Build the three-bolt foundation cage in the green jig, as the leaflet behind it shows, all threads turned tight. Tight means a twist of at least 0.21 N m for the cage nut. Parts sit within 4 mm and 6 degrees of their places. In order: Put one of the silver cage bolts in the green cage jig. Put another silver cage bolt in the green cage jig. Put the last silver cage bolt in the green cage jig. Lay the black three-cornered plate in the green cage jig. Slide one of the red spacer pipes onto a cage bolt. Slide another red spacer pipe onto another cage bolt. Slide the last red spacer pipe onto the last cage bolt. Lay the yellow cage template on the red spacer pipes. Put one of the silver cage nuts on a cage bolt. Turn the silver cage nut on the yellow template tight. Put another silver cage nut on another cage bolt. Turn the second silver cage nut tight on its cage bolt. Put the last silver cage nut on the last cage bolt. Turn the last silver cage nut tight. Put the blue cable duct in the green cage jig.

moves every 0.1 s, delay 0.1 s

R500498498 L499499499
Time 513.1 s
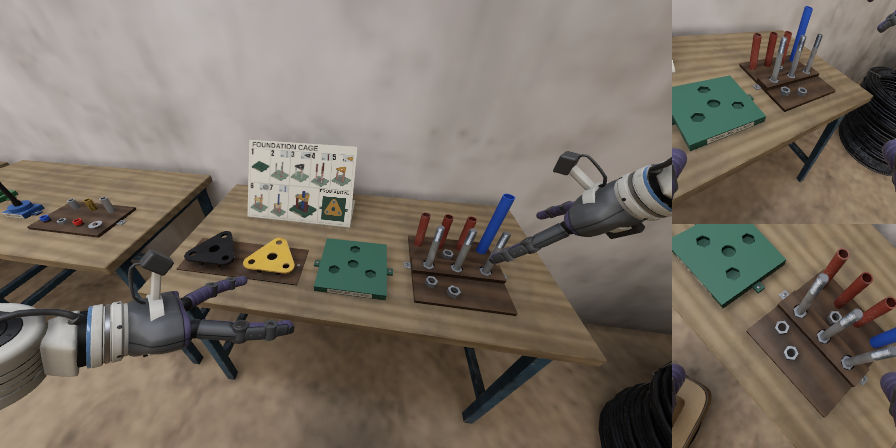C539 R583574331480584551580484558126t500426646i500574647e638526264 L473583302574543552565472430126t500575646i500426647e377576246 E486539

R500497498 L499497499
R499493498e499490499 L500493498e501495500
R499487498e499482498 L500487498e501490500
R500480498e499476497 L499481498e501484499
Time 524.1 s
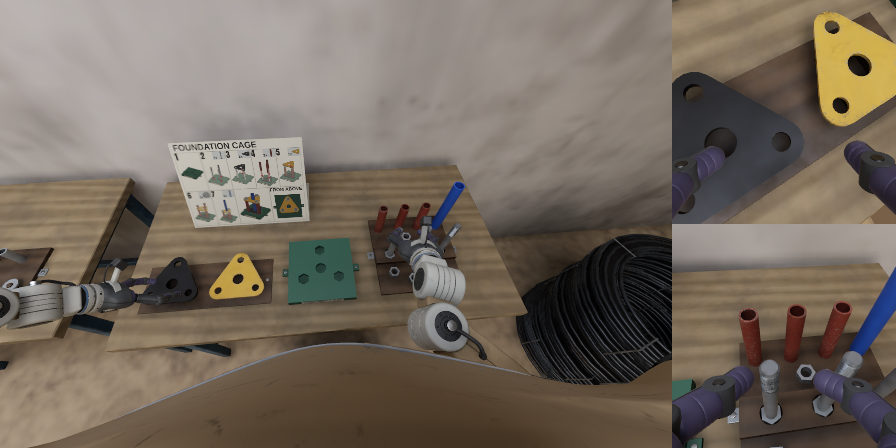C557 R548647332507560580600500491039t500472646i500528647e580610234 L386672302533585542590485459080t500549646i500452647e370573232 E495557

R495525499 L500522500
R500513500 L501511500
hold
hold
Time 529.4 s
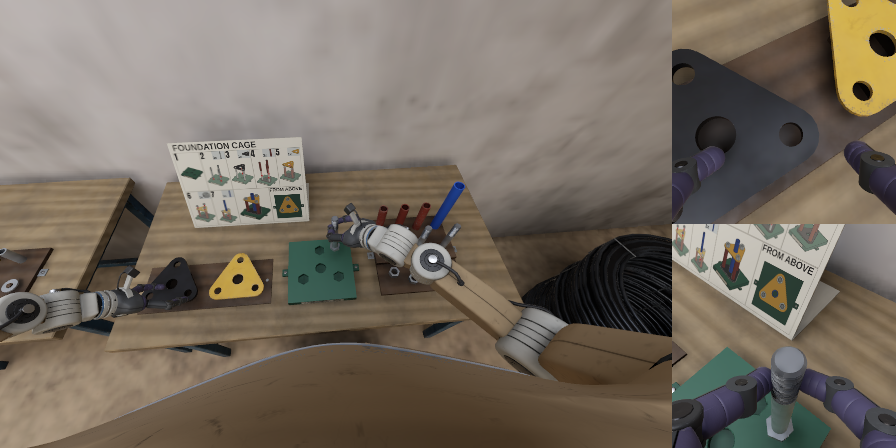C558 R498651343443560556570499571013t500486645i500516646e579607262 L385678302532585542590486459080t500549646i500452647e372577235 E495557

R474507502499485500500
R483511501500490500500
R491509499500494501500
R497503498
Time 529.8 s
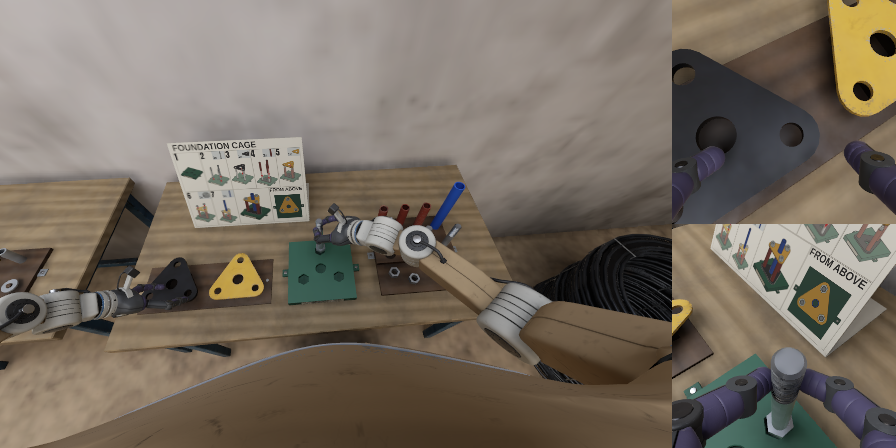C558 R489655343435561546558499582013t500486645i500516646e574604269 L385678302532585542590486459080t500549646i500452647e372577234 E495557

R500499499
hold
hold
R501498499
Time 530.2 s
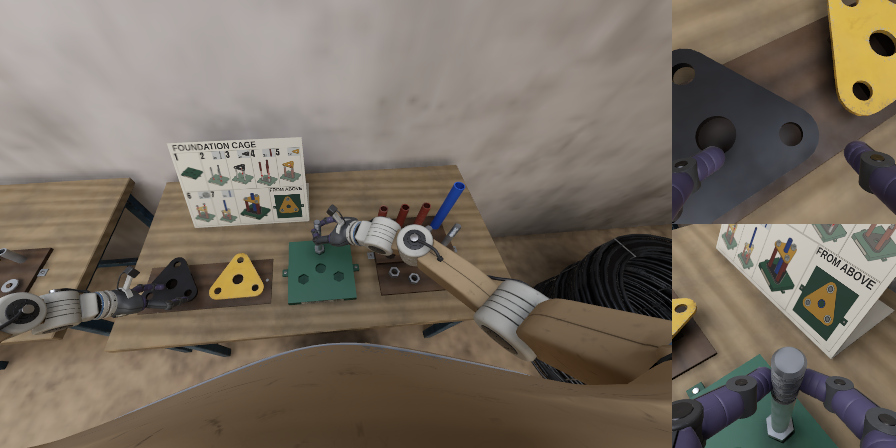C558 R489656344435561546557500582013t500486645i500516646e573604270 L385678302532585542590486459080t500549646i500452647e372577235 E495557

R500500499501501499500
R500501499501501498500
R500502499
R501503499
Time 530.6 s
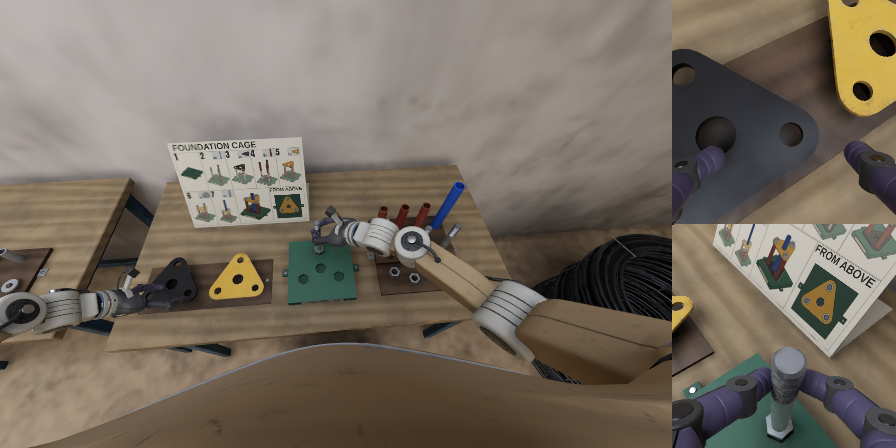C558 R489657344436561547558498581013t500486645i500516646e573604270 L385678302532585542590486459080t500549646i500452647e372577235 E495557

R501503499
R501503499
R501503499
R501503499i500466480
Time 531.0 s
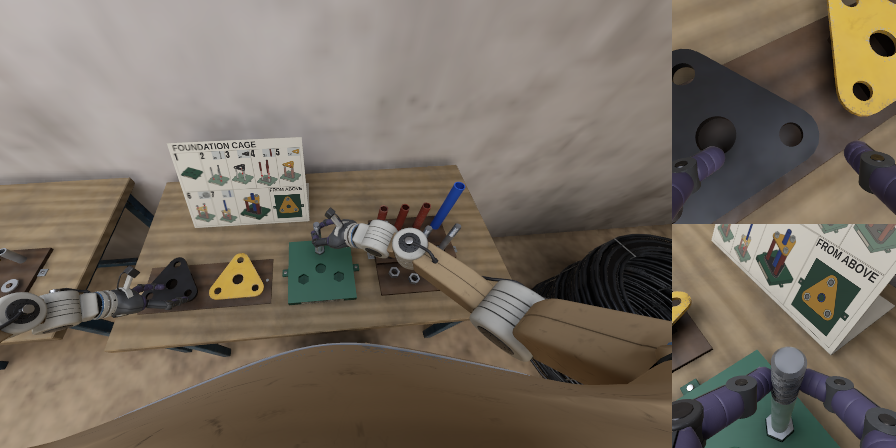C558 R488659344436561547558498581013t500486645i500516646e572604270 L385678302532585542590486459080t500549646i500452647e372577235 E495557

R502503499
hold
R502500498
hold
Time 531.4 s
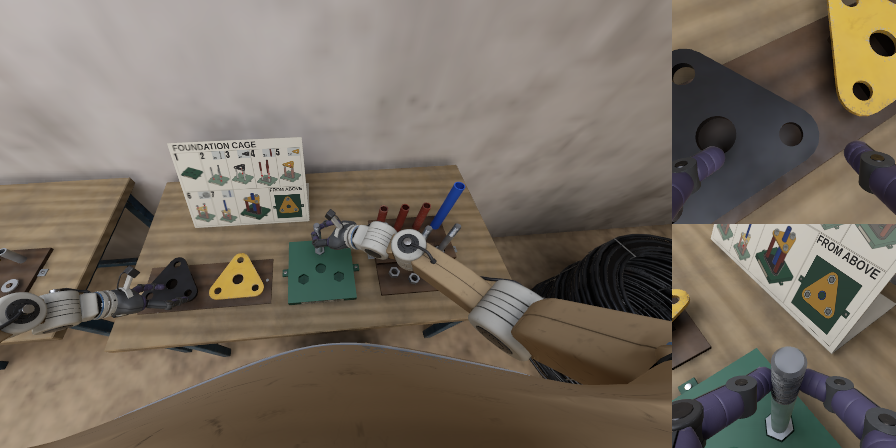C558 R489661344436561547558498581013t500486645i500516646e571604270 L385678302532585542590486459080t500549646i500452647e372577235 E495557

R501498499
hold
hold
hold
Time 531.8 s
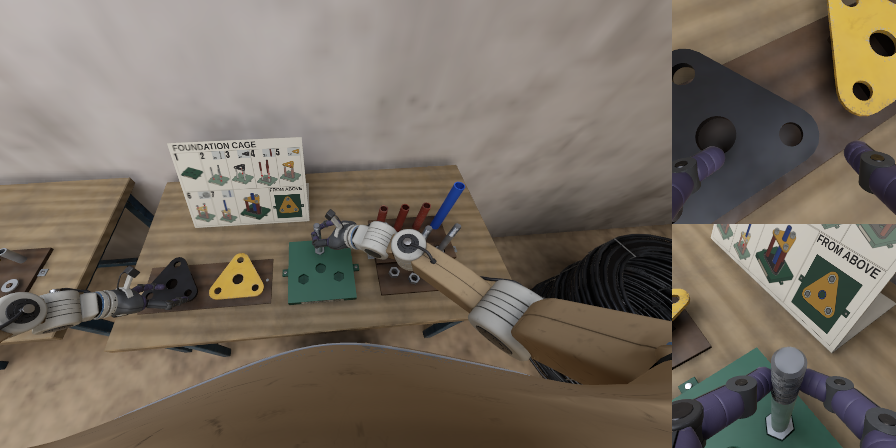C558 R488660344436561547558498581014t500486645i500516646e571604270 L385678302532585542590486459080t500549646i500452647e372577235 E495557

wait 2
Rt500524488i500467481
Rt500512495i500483493
Rt500499500i500500501
Rt500497500i500502500
Rt500496500i500504500
Rt500492500i500507499
R501499499t500492500
Rt500495500i500503500
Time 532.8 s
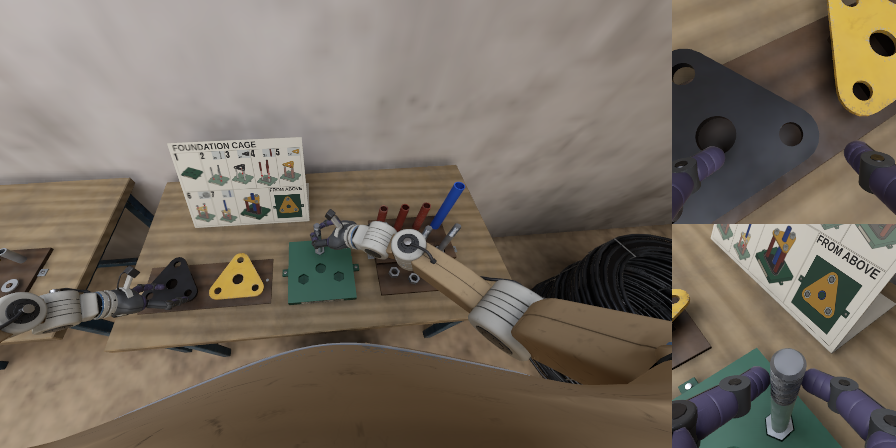C558 R488660344436561547558498581026t500479646i500522646e571604270 L385678302532585542590486459080t500549646i500452647e372577235 E495557

hold
hold
R508488494
R515478490
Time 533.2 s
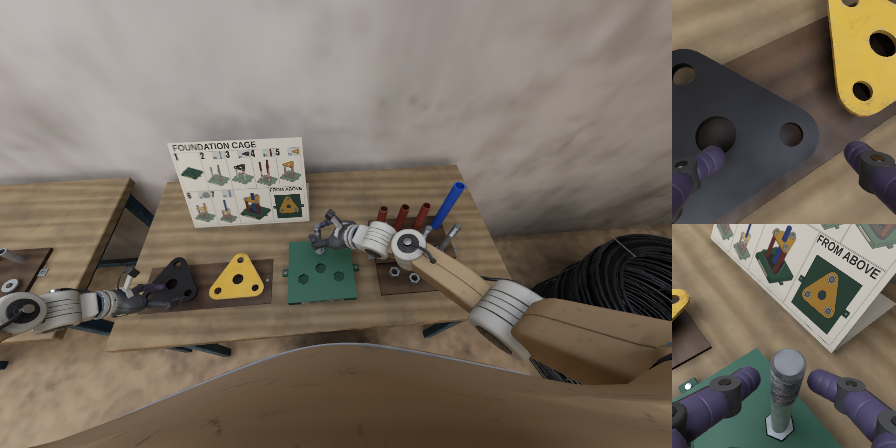C558 R489659343436561547558498581031t500476646i500523647e573604269 L385678302532585542590486459080t500549646i500452647e372577235 E495557

R522470486
R527468485500502501500t500495500i500505500
R537475487500507501500
R545487490500512501500i500504500
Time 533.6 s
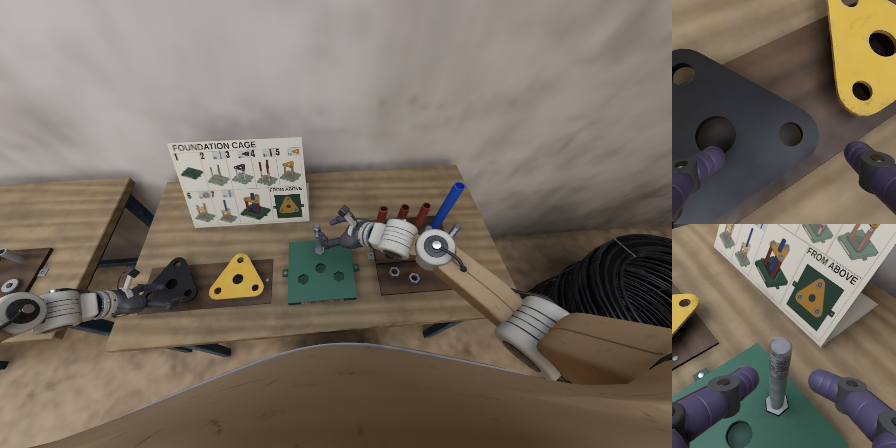C558 R500648338438561550562498579037t500473646i500526647e584606262 L385678302532585542590486459080t500549646i500452647e372577235 E495557

R552495492500515501500e531501470
R555499494501517501500e529499469
R557502495501518501500
R555504494501518501500
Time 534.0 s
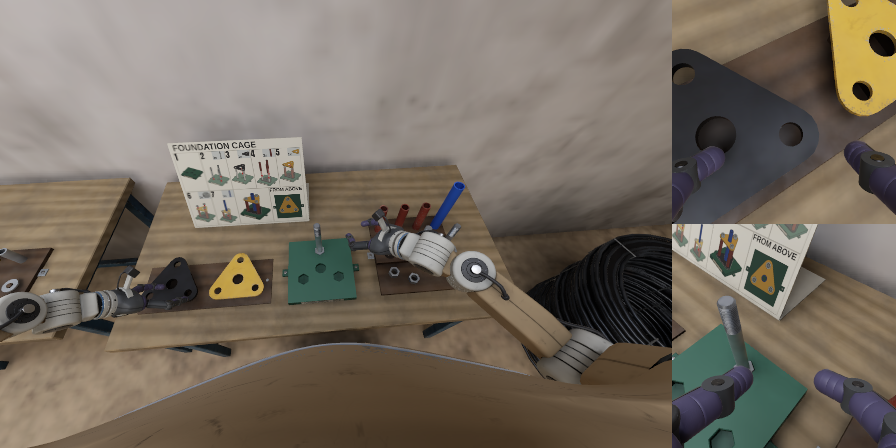C558 R522647336450560562578499563040t500471646i500528647e596606249 L385678302532585542590486459080t500549646i500452647e372577235 E495557

R556506494501519501500
R555507494501518501500
R555508495501518501500
R555508495501518501500e510494476
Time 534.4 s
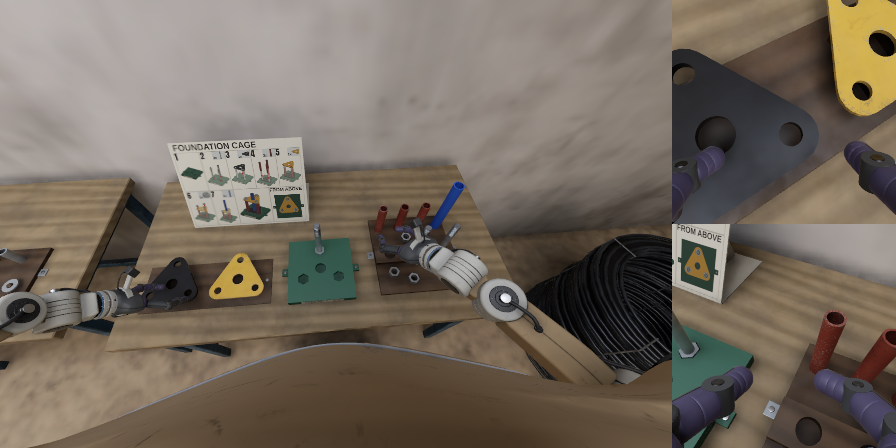C557 R545650335466559573591500542040t500471646i500528647e603604236 L385678302532585542590486459080t500549646i500452647e372577235 E495557

R555508495502519501500e508494478
R553507495502518500500
R544506495501515500500
R530504497501510500500
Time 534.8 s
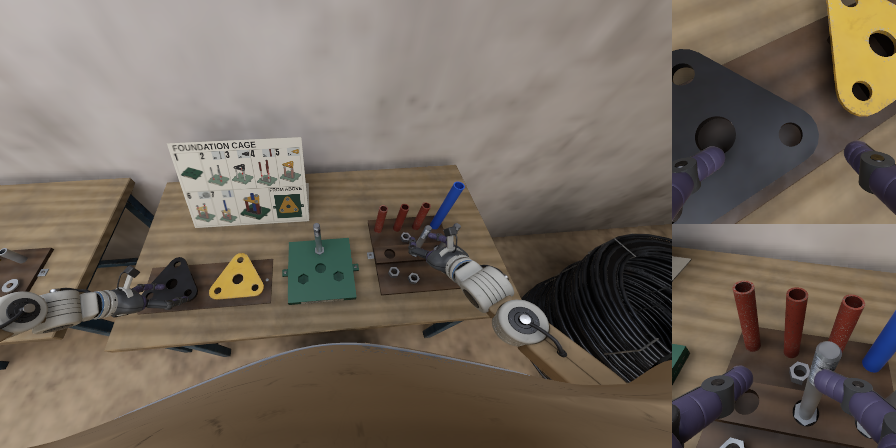C557 R566653333484558580598501519040t500471646i500528647e606602228 L385678303532585542590486459080t500549646i500452647e372577235 E495557

R516502498501506500500
hold
hold
hold
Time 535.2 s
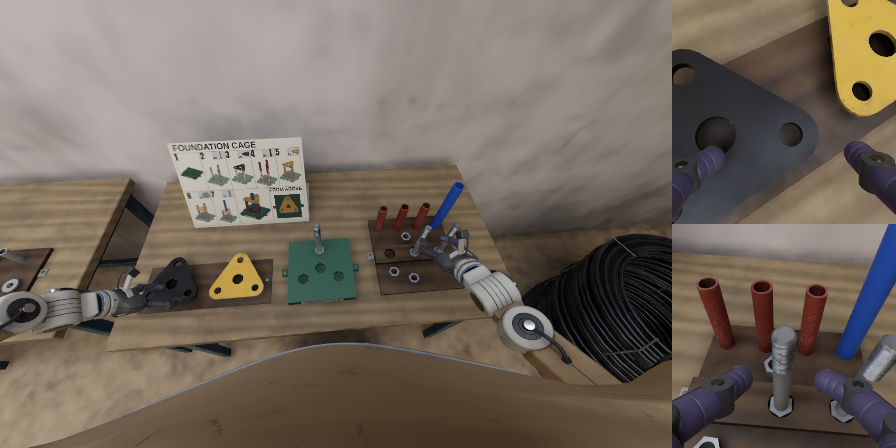C557 R570654333488557581599501514040t500471646i500528647e605602227 L385678303532585542590486459080t500549646i500452647e372577235 E495557

R501499499
R501500500t500503500i500497500
R500504507t500506499i500490498
R498509514t500504500i500495500
R498510516499500500500t500503500i500495499
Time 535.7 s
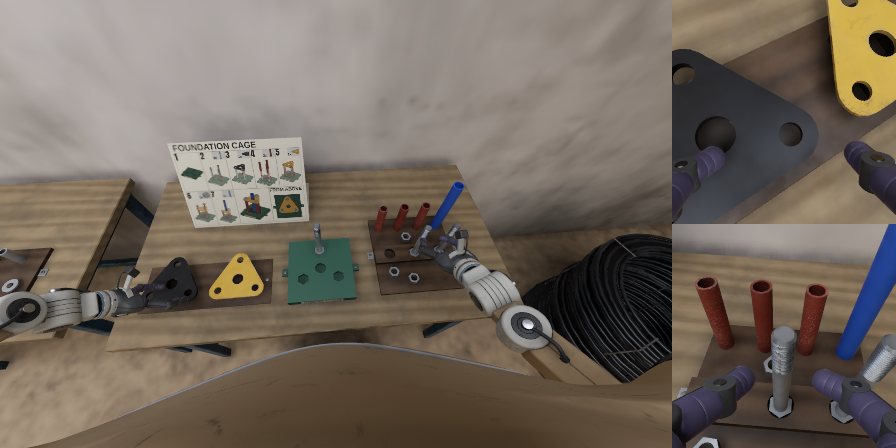C557 R570655335488557581599500514031t500475645i500523646e604603230 L385678303532585542590486459080t500549646i500452647e372577236 E495557

R498509514t500512497i500484495
R499507511t500503500i500495499
R499506509t500498501i500504502
R500504505i500510503
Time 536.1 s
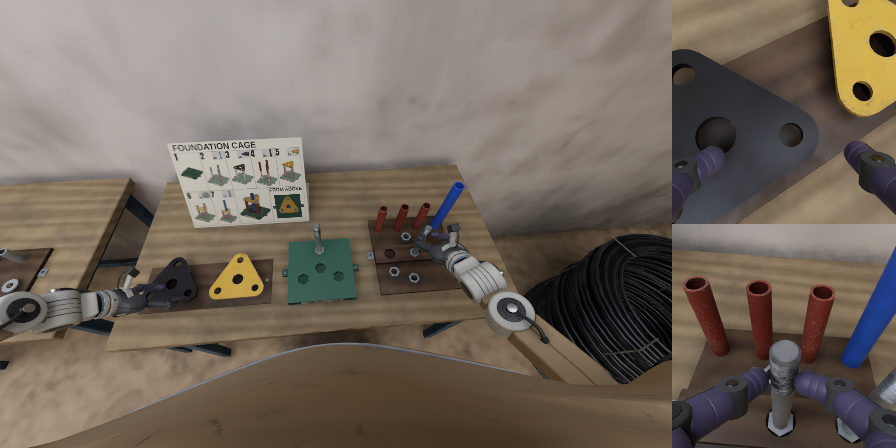C558 R569659340489558581599500514014t500483644i500513643e602604234 L385678302532585542590486459080t500549646i500452647e372577235 E495557

R500502502
hold
R501499500i500501500
Rt500506500i500494500
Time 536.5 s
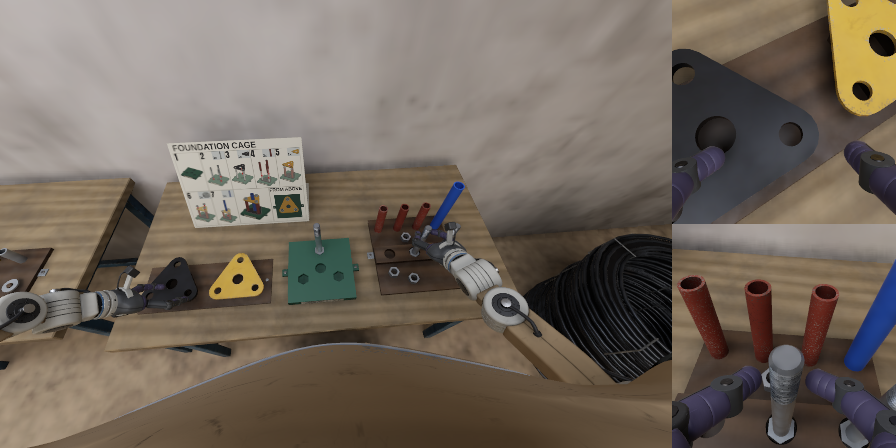C557 R568660342488558581599500514029t500477646i500523646e600605235 L385678302532585542590486459080t500549646i500452647e372577235 E495557

Rt500503499i500496499
Rt500512496i500482494
Rt500504500i500496500
Rt500499501i500503501
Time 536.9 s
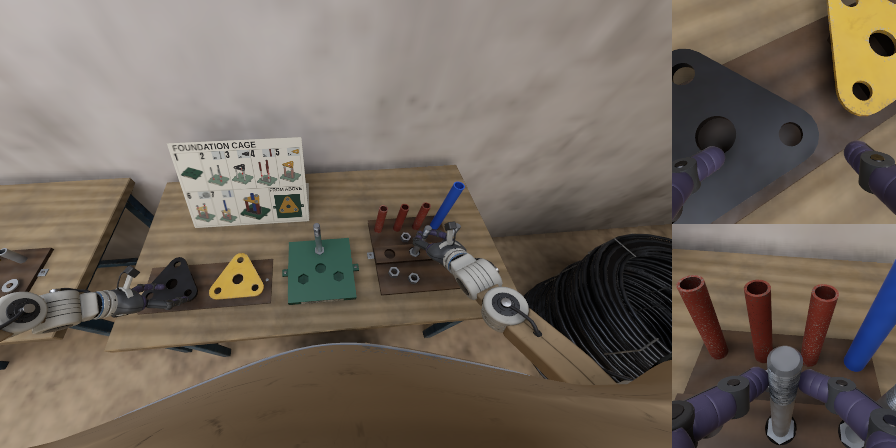C557 R568660342488558581599500514016t500483645i500516645e600605236 L385678302532585542590486459080t500549646i500452647e372577235 E495557

Rt500508497i500487495
Rt500519491i500471485
Rt500526486i500462477
Ri500464478
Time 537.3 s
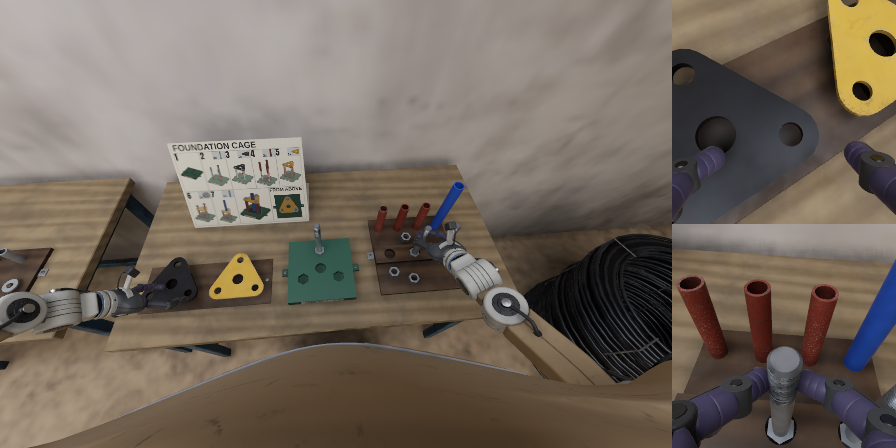C557 R568661342488558581599500514013t500484645i500514645e600605236 L385678302532585542590486459080t500549646i500452647e372577235 E495557

Rt500526486i500463478
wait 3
R501486499
R499475498501499500500
R490469497501496500500
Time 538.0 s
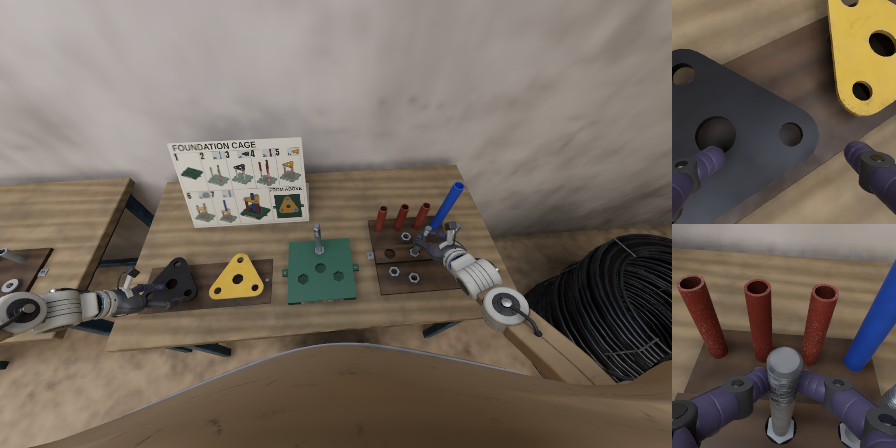C558 R568658342488558581599500514013t500485644i500514645e602604235 L385678302532585542590486459080t500549646i500452647e372577235 E495557

R479472493500493500500e508496501
R466481490500488500500e505498504
R456493487500484500500e499501506
R450499486500483500500e494504507
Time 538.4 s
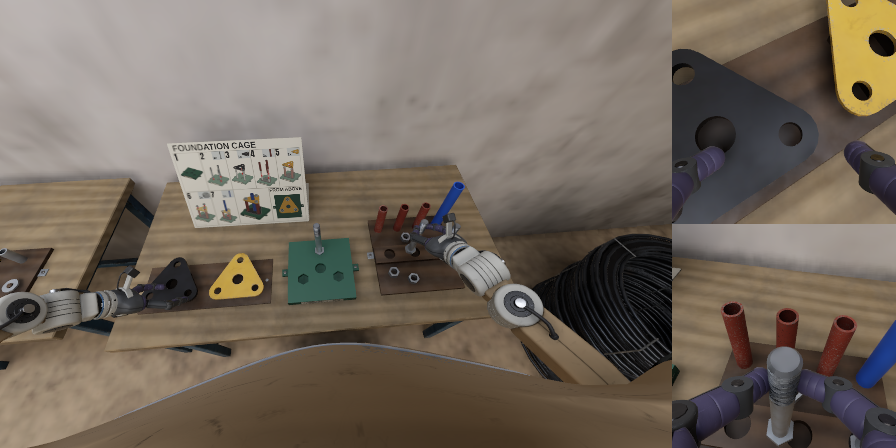C557 R557649339478558578596500527013t500485644i500514645e603604235 L385678302532585542590486459080t500549646i500452647e372577235 E495557

R449498487501483500500e492504509
R450499487501483501500e492504512
R450499486500482501500
R450499486500482500500
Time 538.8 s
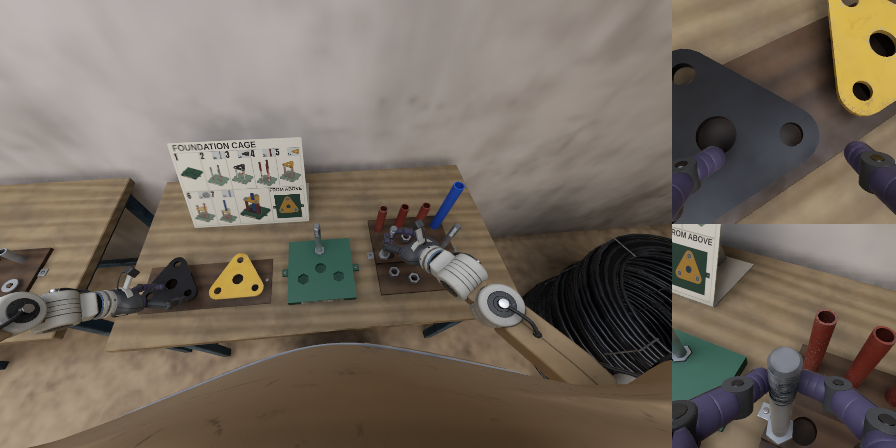C558 R535649334460558571587499549013t500485644i500514645e600606239 L385678302532585542590486459080t500549646i500452647e372577235 E495557

R450499486500482500500
R450499486500482501500
R450499486499482501500
R449499486500482500500
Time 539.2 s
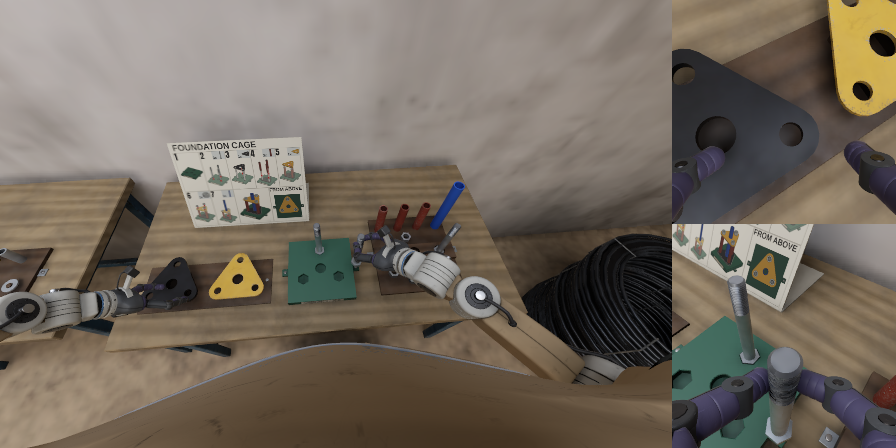C558 R513650328443558559572500570013t500485644i500514645e593608246 L385678302532585542590486459080t500549646i500452647e372577235 E495557

R450499487500483500500
R450499487500482500500
R452499487500483500500e475498529
R458502488500485500500
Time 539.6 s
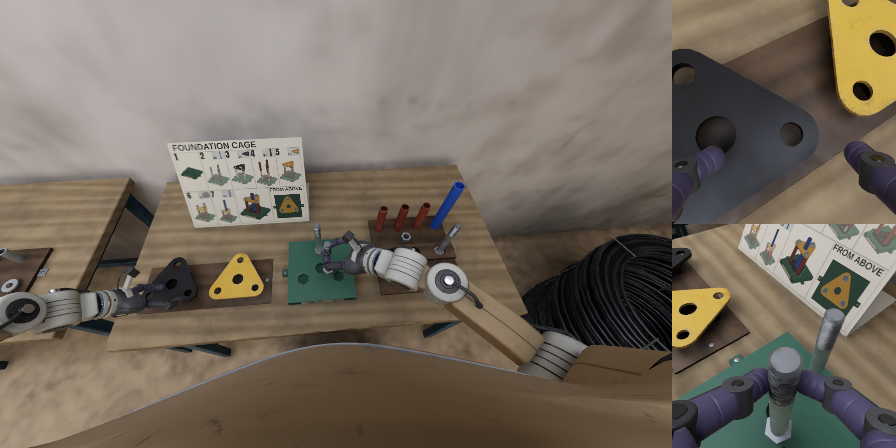C558 R492651322431558543552499585013t500485644i500514645e583608256 L385678302532585542590486459080t500549646i500452647e372577235 E495557

R468506491499488501500
R478510493499491501500
R486511495500494500500
R494506497
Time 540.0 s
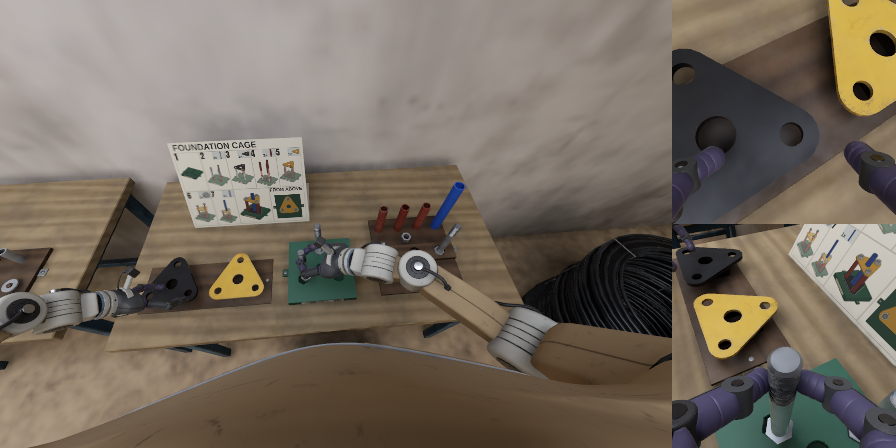C558 R479655319425558531538500592013t500485644i500514645e575607261 L385678302532585542590486459080t500549646i500452647e372577235 E495557

R499501498
R501498499
hold
hold
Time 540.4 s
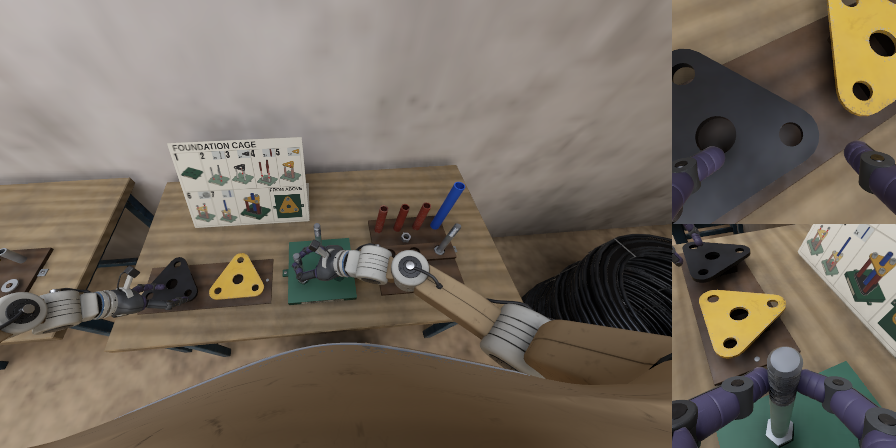C558 R477656318425558530537500593013t500485644i500514645e574607262 L385678302532585542590486459080t500549646i500452647e372577235 E495557

R501498501500499501500
R501500501500497501500
R501502501
R501503499
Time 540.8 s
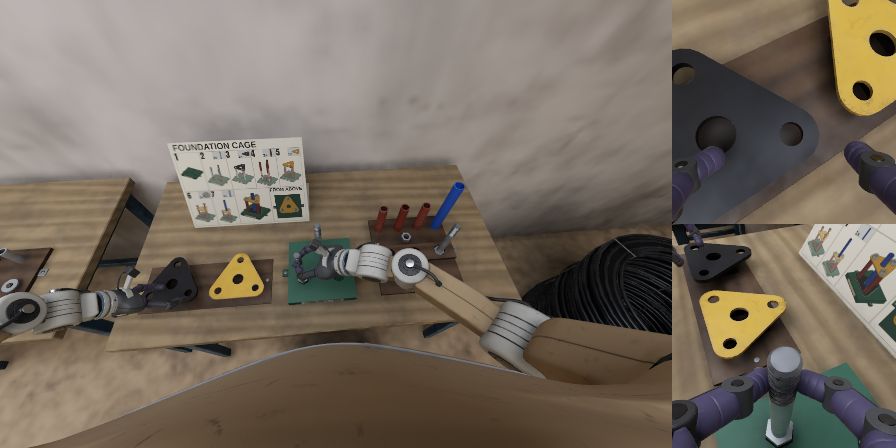C558 R477657319423558528535500594013t500485644i500514645e574607263 L385678302532585542590486459080t500549646i500452647e372577235 E495557

R502502499
R502503498
R502503499
R501503499
